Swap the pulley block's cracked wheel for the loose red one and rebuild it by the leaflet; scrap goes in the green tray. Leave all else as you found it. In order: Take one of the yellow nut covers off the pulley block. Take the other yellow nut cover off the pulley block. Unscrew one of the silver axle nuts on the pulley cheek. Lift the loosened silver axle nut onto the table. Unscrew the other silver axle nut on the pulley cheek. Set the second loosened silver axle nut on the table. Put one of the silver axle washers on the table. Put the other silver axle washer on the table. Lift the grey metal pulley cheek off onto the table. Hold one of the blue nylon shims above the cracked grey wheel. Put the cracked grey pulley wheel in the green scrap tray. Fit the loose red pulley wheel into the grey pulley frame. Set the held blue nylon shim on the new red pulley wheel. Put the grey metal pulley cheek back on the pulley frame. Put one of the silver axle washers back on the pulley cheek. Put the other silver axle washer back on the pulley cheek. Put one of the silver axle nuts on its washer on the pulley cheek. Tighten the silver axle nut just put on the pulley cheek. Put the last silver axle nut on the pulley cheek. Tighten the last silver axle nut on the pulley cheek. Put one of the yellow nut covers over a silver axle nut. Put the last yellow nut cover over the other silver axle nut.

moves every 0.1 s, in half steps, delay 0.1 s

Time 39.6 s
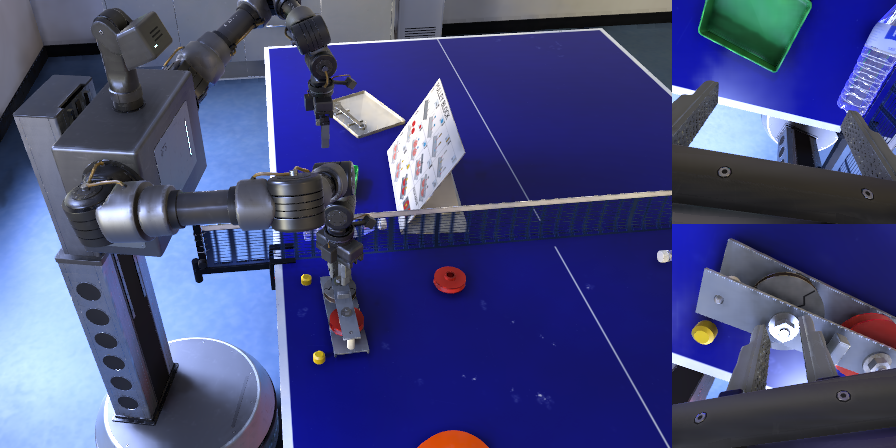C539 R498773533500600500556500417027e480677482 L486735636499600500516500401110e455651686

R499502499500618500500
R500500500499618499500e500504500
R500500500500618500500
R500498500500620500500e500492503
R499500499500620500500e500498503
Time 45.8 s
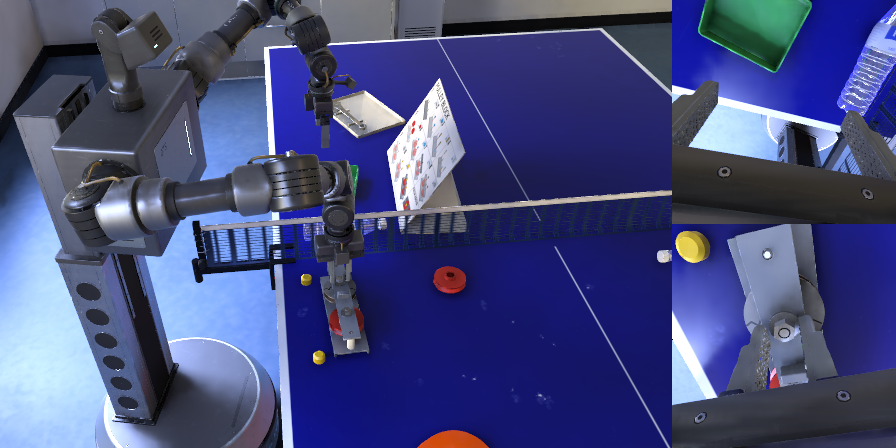C539 R498773533500600500600500497027e479671485 L486735636499600500516500401110e455651686

R500500500500620500500
R500500500500618500500
R500500500500618500500e502522490
R500500500500618500500
R500500500500620500500
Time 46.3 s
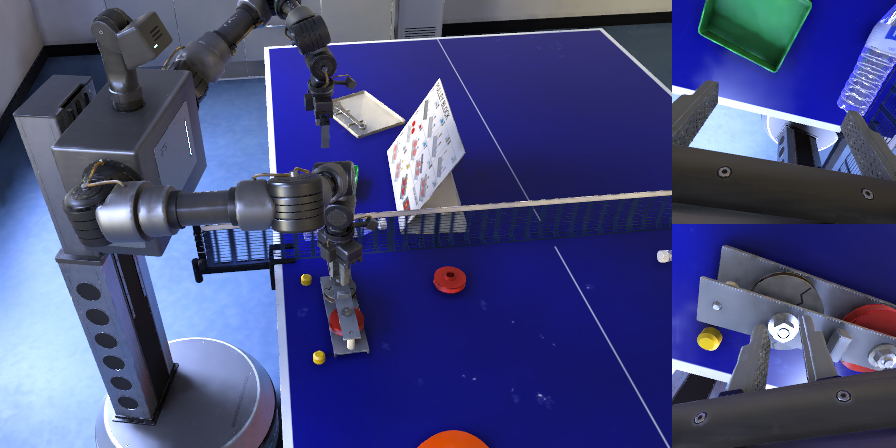C539 R498773533500600500548500412027e480677481 L486735636499600500516500401110e455651686

R500500500500620500500e500512497
R499500499500620500500e500502500
R497500500500620500500e500496503
R499498501500620500500e500500506
R500502500500618500500e500498503
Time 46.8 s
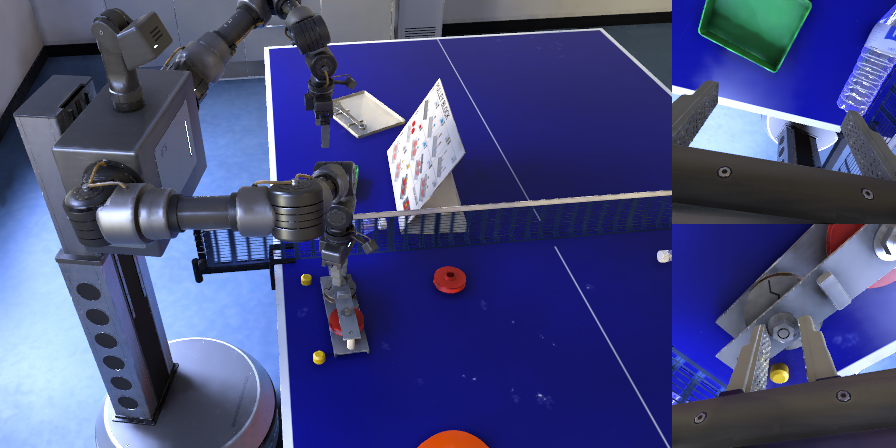C539 R498773533500600500456501410027e480679480 L486734636500600500516500401110e455651686

R500500500500620500500e500498503
R500500500500620500500
R500500500500620500500e500500500
R499500499500620500500e500498500
R500498500500620500500e500494503
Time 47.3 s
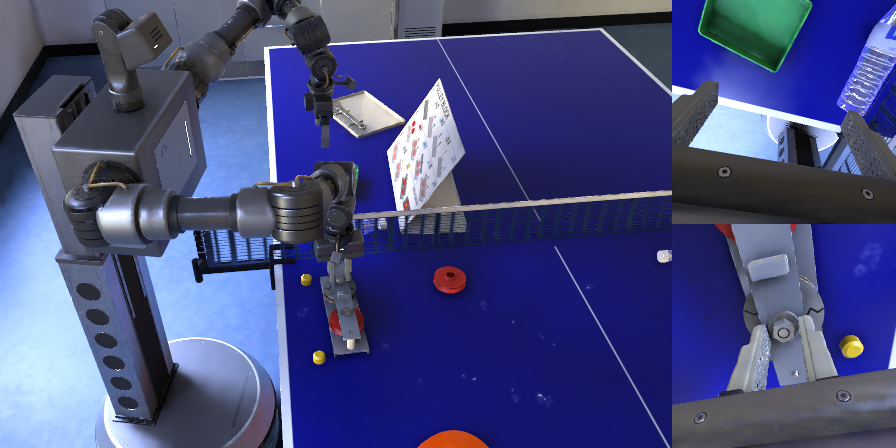C539 R498773533501600500400501503027e480679481 L486735636499600500516500401110e455651686

R500498500501618501500e500500500
R500500500500616500500e500494500
R499502499500596500500
R500500500500570500500
R500498500500540500500
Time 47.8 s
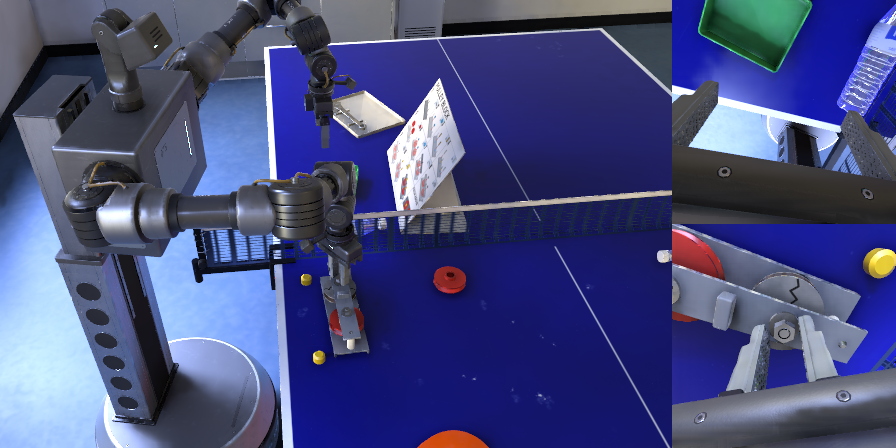C539 R498773533500600500443500582027e480680481 L486735636499600500516500401110e455651686

R500500500500516500500
hold
R500500500500500500482
hold
hold
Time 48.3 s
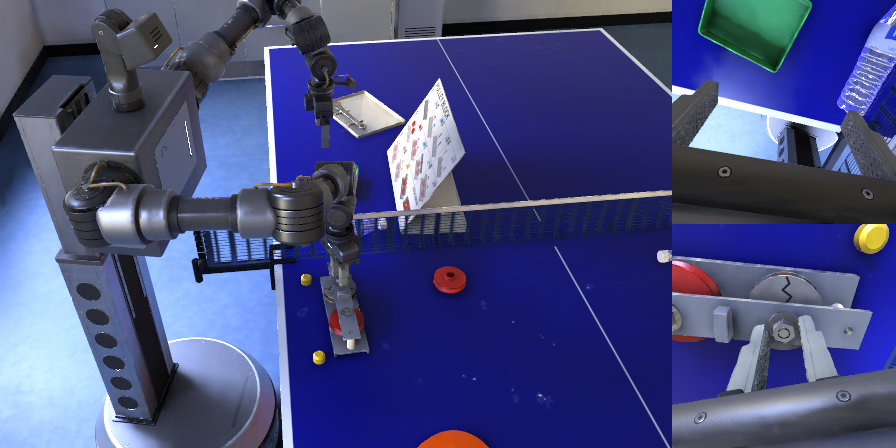C539 R498773533500600500454500589027e480680481 L486735636499600500516500401110e455651686

hold
hold
hold
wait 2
R500500500500452500500e500484500
R500500500500406500500
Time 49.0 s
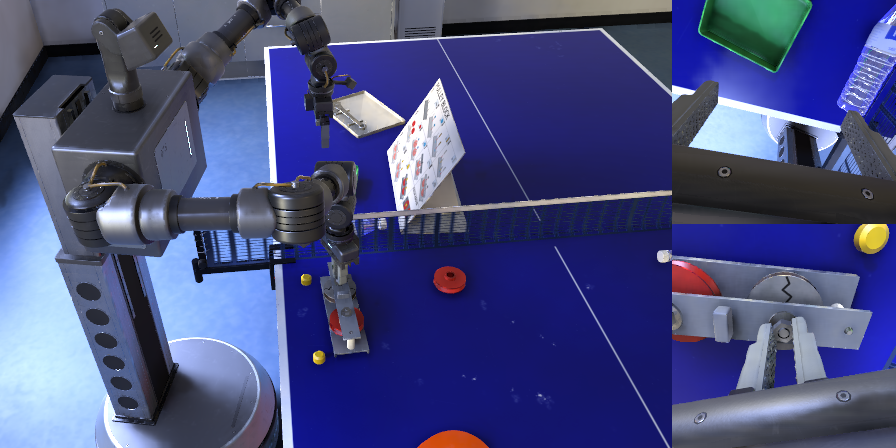C539 R498773533500600500444500583016e480680481 L486735636499600500516500401110e455651686

R500500500500384500500
R500500500500382500500e498472513
R500500500500382500500
R500500500500380500500
R500500500500380500500e495466515
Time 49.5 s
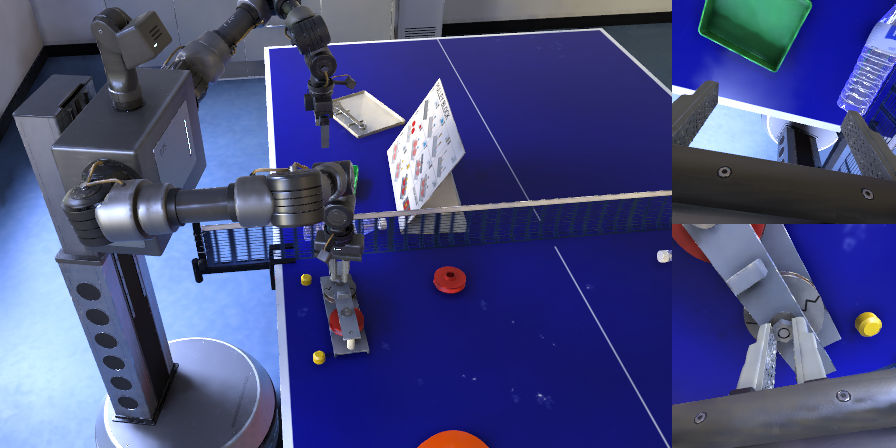C539 R498773533500600500400500495016e479673483 L486735636499600500516500401110e455651686

R500500500500378500500
R500500500500380500500
R500500500500382500500
R500500500500382500500
R500500500500380500500e497484511
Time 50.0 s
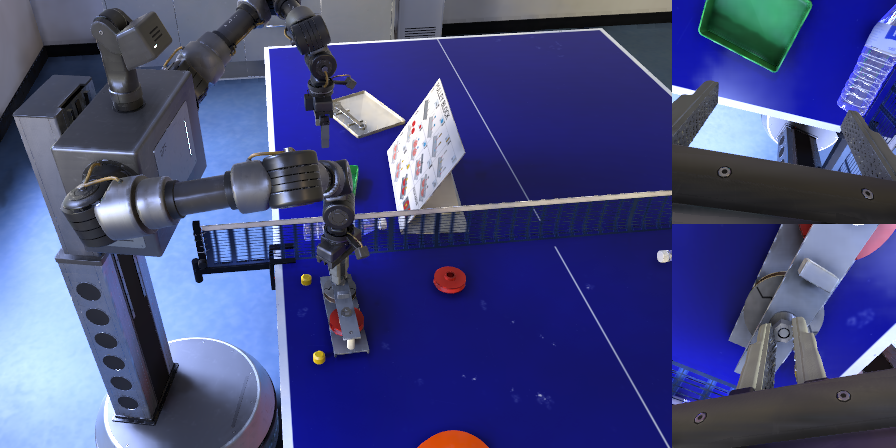C539 R498773533500600500455500411016e478666488 L486735636500600500516500401110e455651686

R500500500500382500500e499494501
R500500500500380500500e500498500
R500500500500378500500e502506496
R500500500500380500500
R500498500500380500500e500502497
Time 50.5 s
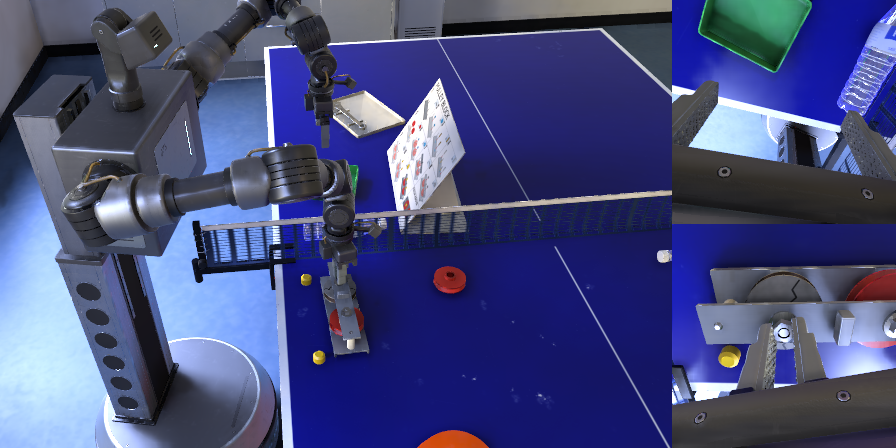C539 R498773533500600500555500416016e478665488 L486735636499600500516500401110e455651686

R500500500500380500500
R500500500500380500500e500500497
R500500500500380500500
R500500500500382500500e500500497
R500500500500380500500e500502494
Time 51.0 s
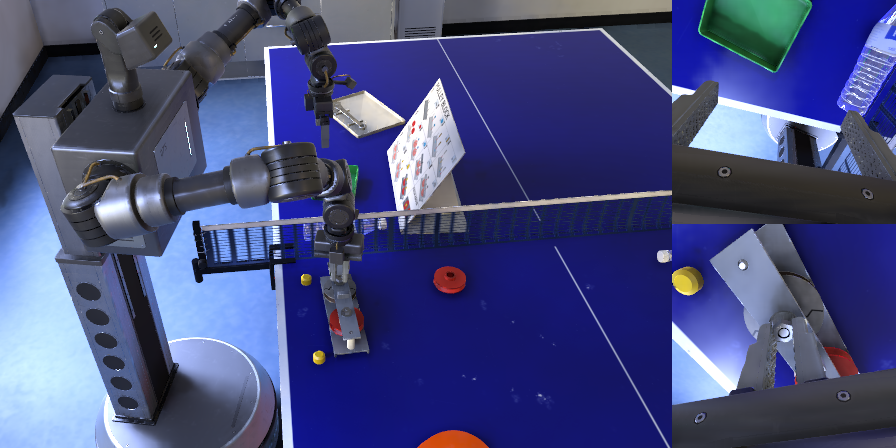C539 R498773533500600500600500505016e478664489 L486735636499600500516500401110e455651686

R500498500500380500500e500502497
R500500500500384500500e500502494
R500500500500402500500
R500500500500428500511
R500500500500460500500
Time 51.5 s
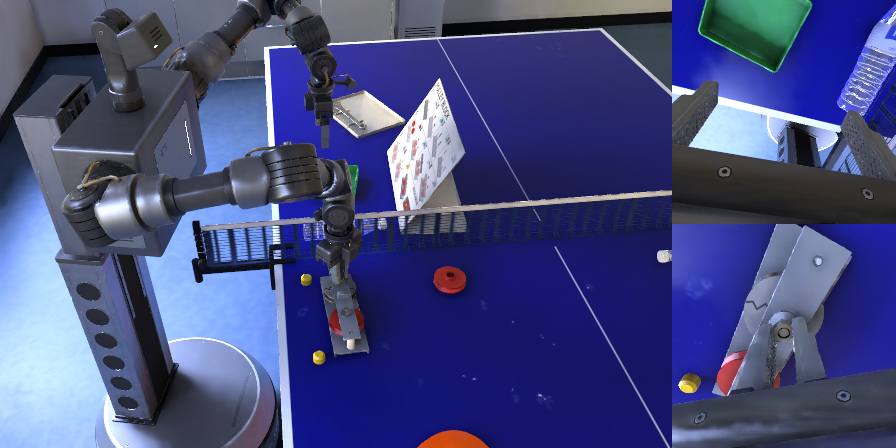C539 R498773533500600500559500581020e478664489 L486735636499600500516500401110e455651686

hold
hold
hold
hold
R500498500500546500500
R500500500500592500500
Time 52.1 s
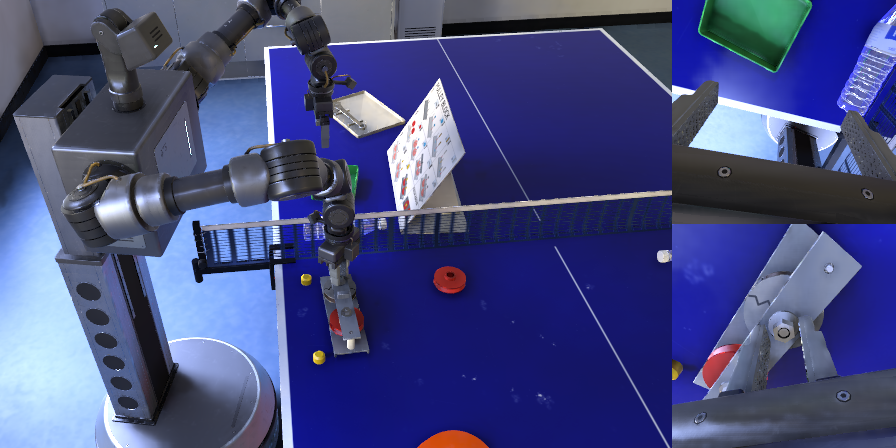C539 R498773533500600500561500579027e478664489 L486735636499600500516500401110e455651686

R499500499500618500500
R499500499500618500500
R500500500500620500500
R500500500500620500500
R500500500500622500500
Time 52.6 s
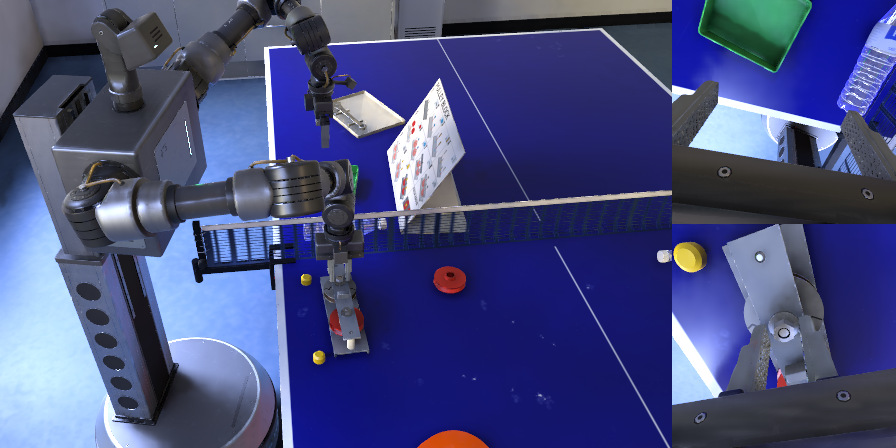C539 R498773533500600500599500487027e479672484 L486735636499600500516500401110e455651686

R499500499500620500500
R499500499500618500500
R500500500500618500500
R500500500500620500500e502518493
R500500500500620500500e500502500
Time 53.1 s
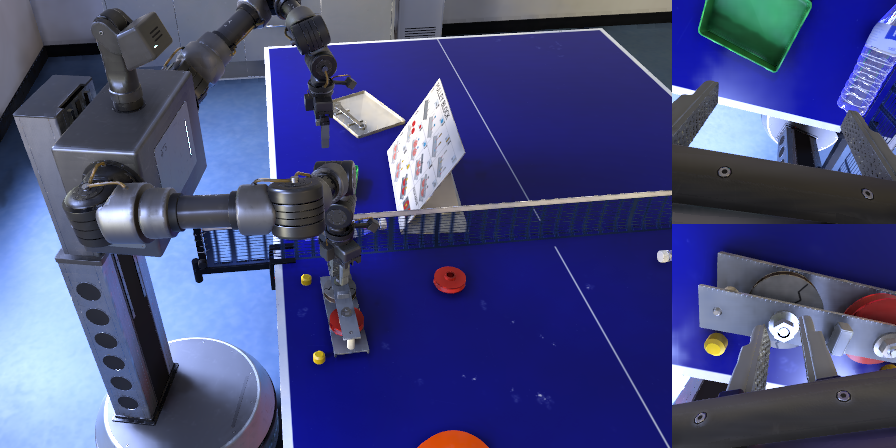C539 R498773533500600500538500408027e480679481 L486735636499600500516500401110e455651686

R500500500500620500500e500500500
R499502501500620500500e500498500
R500500500500618500500
R499500499500618500500e500498503
R499500499500620500500
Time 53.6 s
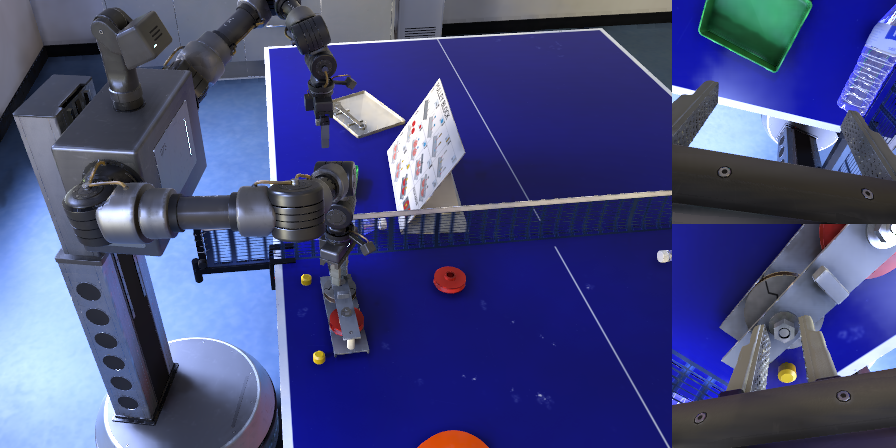C539 R498773533500600501440500420027e480679480 L486735636499600500516500401110e455651686

R500498500500622500500e500492506
R500502500499620501500
R501498499500618500500e498494504
R499500499500620500500e499498501
R500498500500620500500e500494497
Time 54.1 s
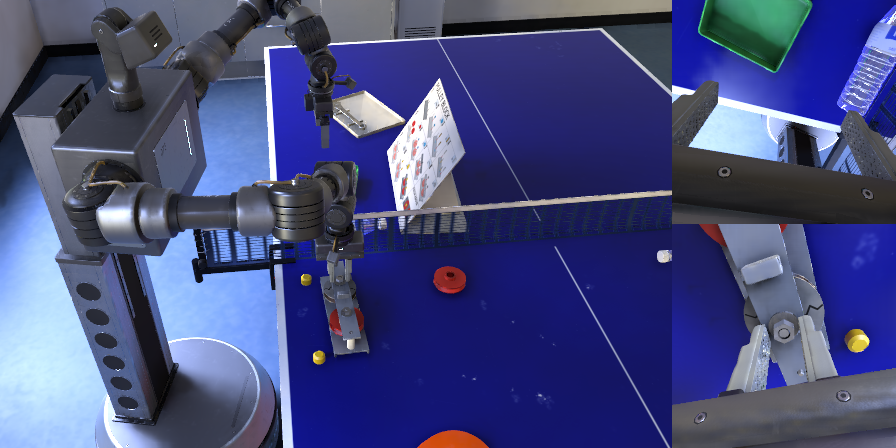C539 R498773533500600500400500502027e480679481 L486735636499600500516500401110e455651686

R499498501500620500500e501502499
R500500500500616500500e500498503
R500502500500596500500e500496503
R500500500500570500500
R500498500500540500500
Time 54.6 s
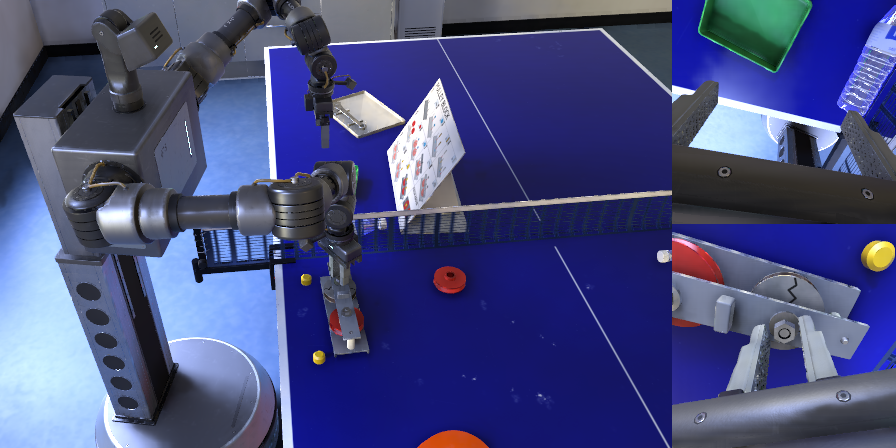C539 R498773533500600500448500585027e480678481 L486734636500600500516500401110e455651686

hold
hold
R500500500500500500482
hold
hold
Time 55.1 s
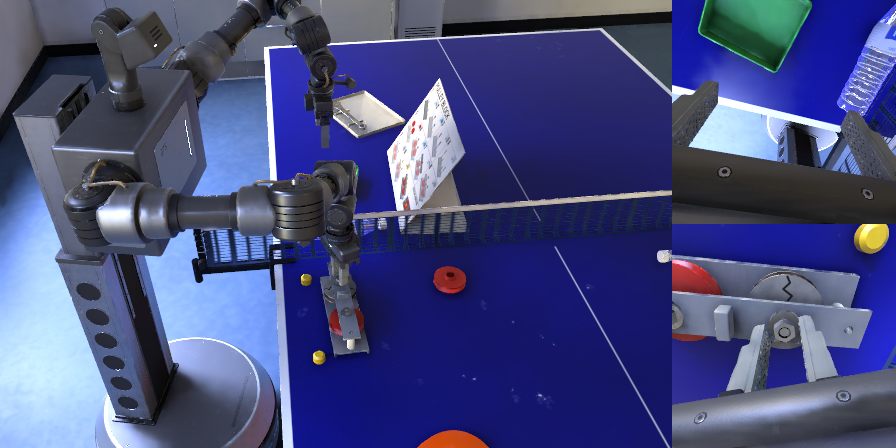C539 R498773533500600500454500589026e480679481 L486735636499600500516500401110e455651686

hold
R499500499
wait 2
R499500499500456500500e498484504
R499500499500412500500
R499500499500390500500
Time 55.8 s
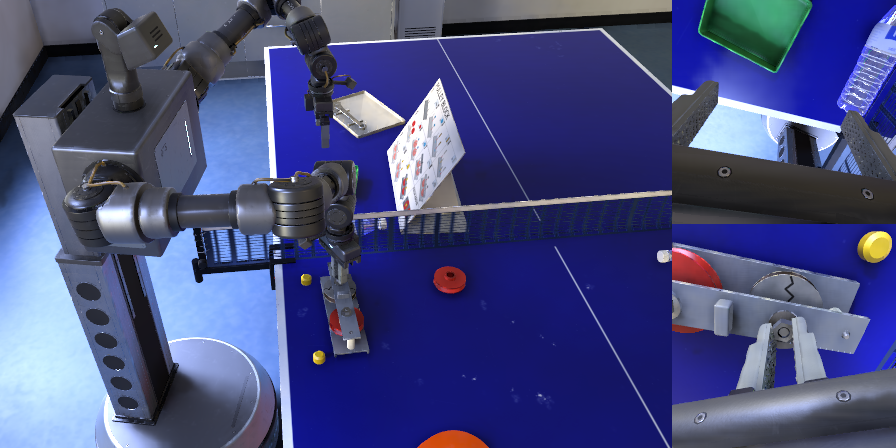C539 R498773533500600500431500572016e480677482 L486735636499600500516500401110e455651686

R499500499500388500500
R499498499500388500500e498472515
R499498499500388500500
R499498499500388500500
R499498499500390500500e495470518
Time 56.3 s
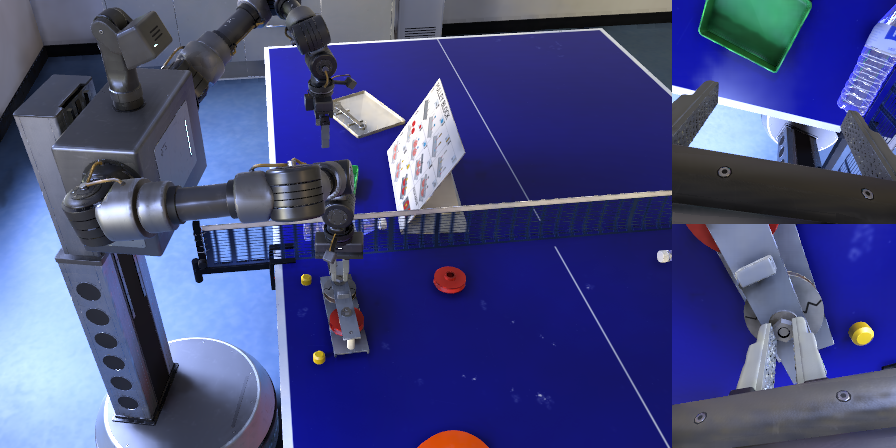C539 R498773533500600500400500492016e479672484 L486735636499600500516500401110e455651686

R500498500500388500500
R500498500500388500500
R501498499499386499500
R501498499499388499500e497486508
R501498499500390500500
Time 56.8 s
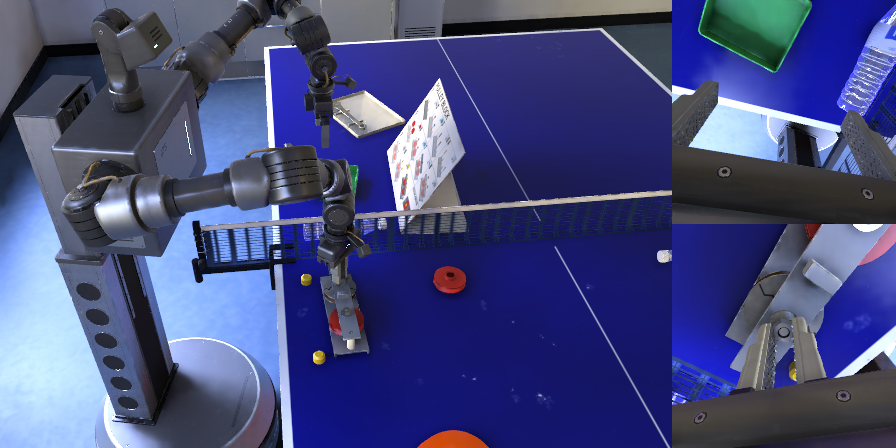C539 R498773533500600500460500408016e478665488 L486735636499600500516500401110e455651686

R501498499500388500500e500498500
R501496499499388499500
R500496500500388500500e500500497
R500496500500388500500
R500496500500390500500e500500497
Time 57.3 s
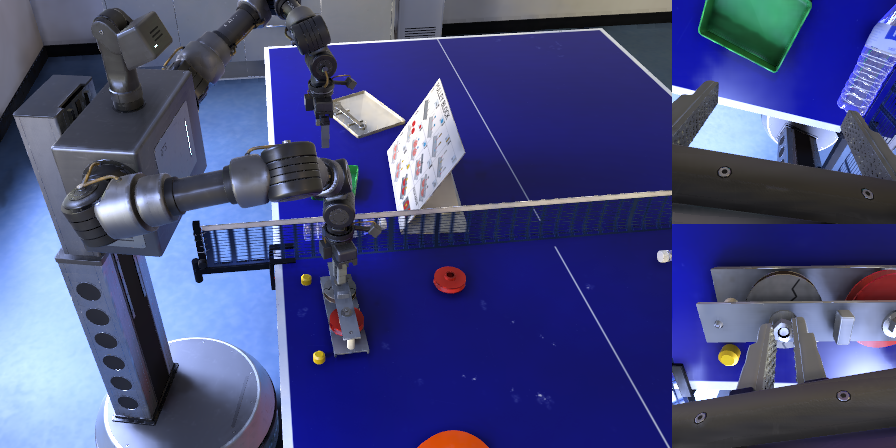C539 R498773533500600500545500411016e478664489 L486735636499600500516500401110e455651686

R500496500500388500500e500500497
R500496500500388500500e500502494
R500496500501386499500e500500497
R500496500500388500500e499494499
R500496500500388500500e499494499
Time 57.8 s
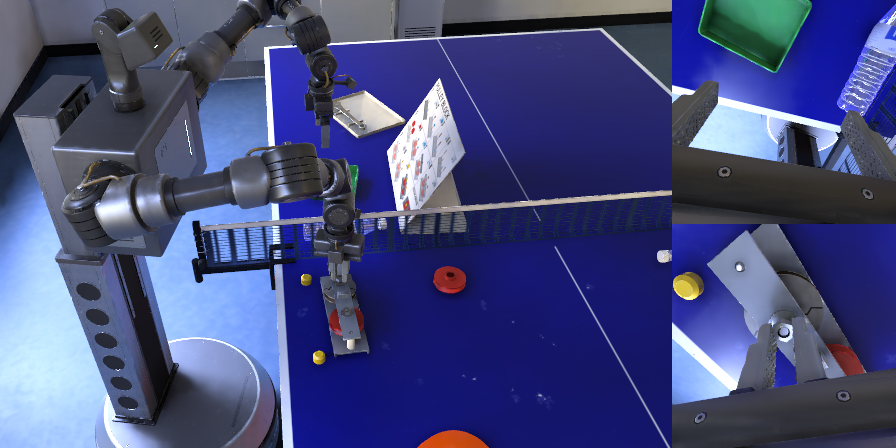C539 R498773533500600500600500498016e478664488 L486735636499600500516500401110e455651686

R500496500500390500500e499494501
R500494500500388500500e500500500
R500494500500390500500
R500494500500408500500
R500494500500432500500
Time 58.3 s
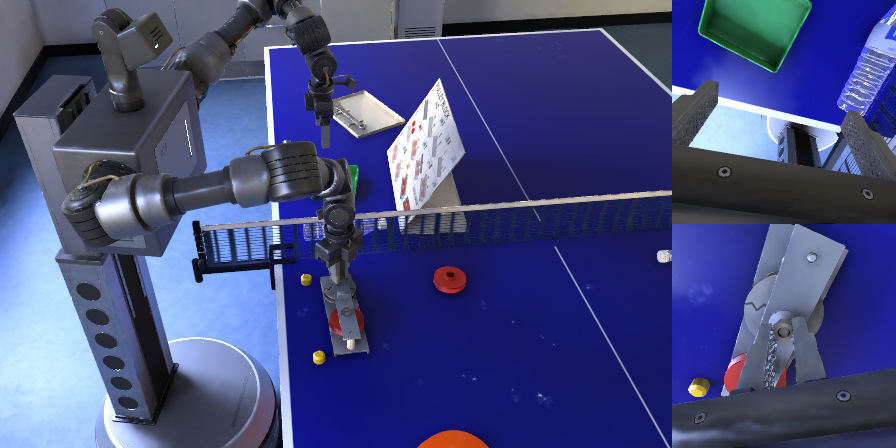C539 R498772533500600500562500579016e477663489 L486735636499600500516500401110e455651686

R499498501500464500500
hold
hold
hold
hold
R499486499
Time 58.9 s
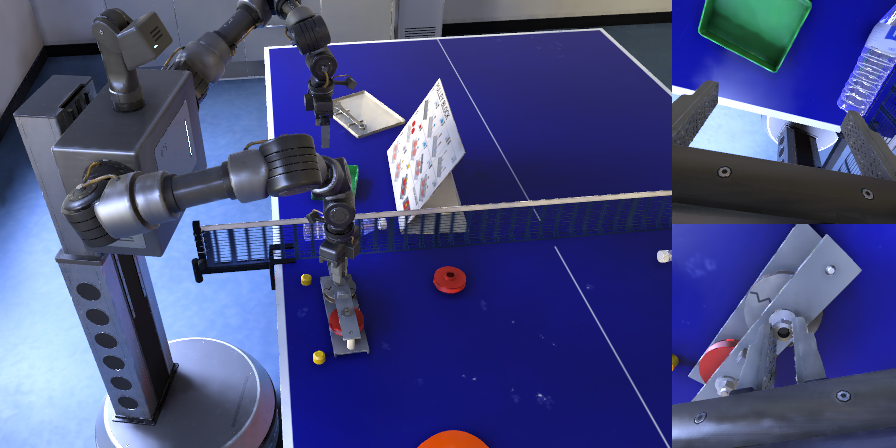C539 R498772533500600500548500587016e477662490 L486735636499600500516500401110e455651686

R497472500500504500500
R486470502500528500500
R470478503500556500500
R457492506500582500500
R452502506500596500500
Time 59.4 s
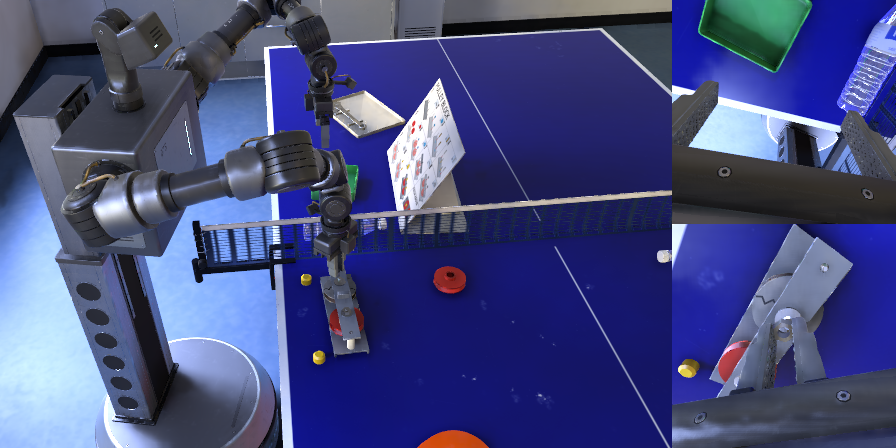C539 R494767534500600500569500572016e476659487 L486735636499600500516500401110e455651686

R452512506500600500500
R453520507500602500500
R457530506500604500500
R463536504500604500500
R469542504500602500500
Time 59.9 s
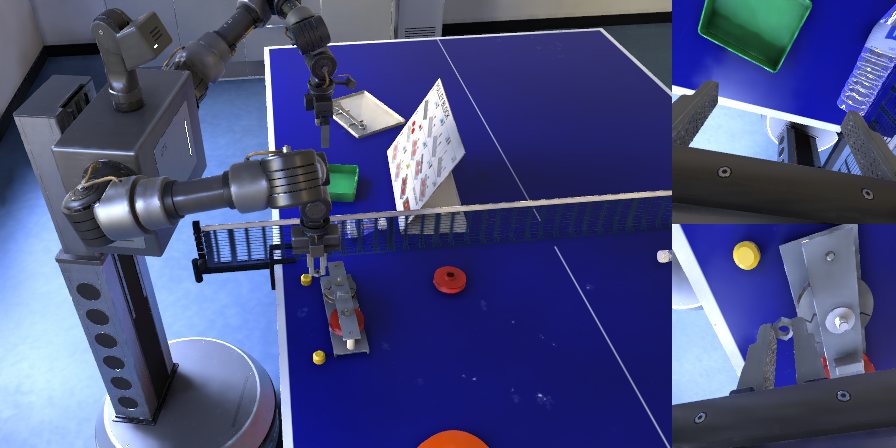C539 R483771536500600500600500492016e479669485 L486735636499600500516500401110e455651686

R474546504500602500500
R481548503500602500500e507552499
R487550501500602500500
R493546501500592500500
R494542500500576500500
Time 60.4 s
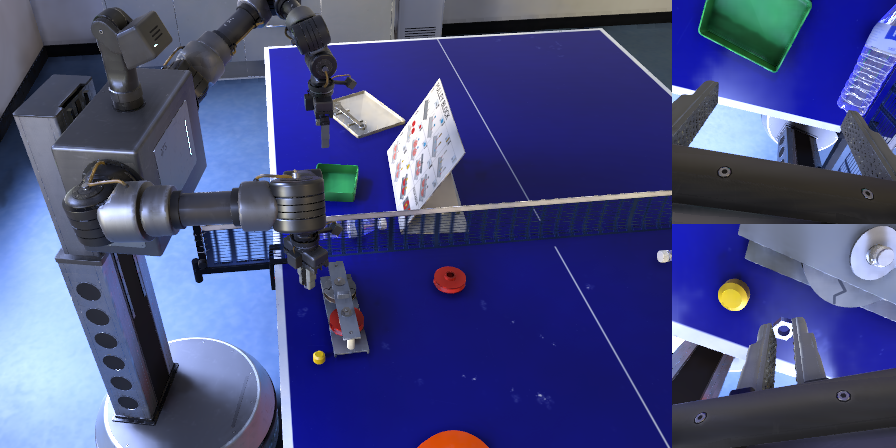C539 R478783536500600500556500417016e480683484 L486735636499600500516500401110e455651686

R500532500501546499500
R500524500
R500514500
R499506501500500500512
hold
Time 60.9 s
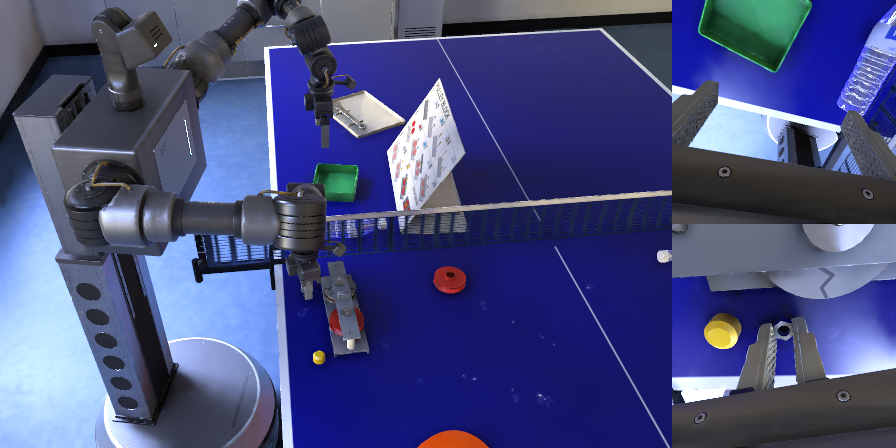C539 R477789536500600500531500405016e480689484 L486735636499600500516500401110e455651686

hold
hold
hold
hold
hold
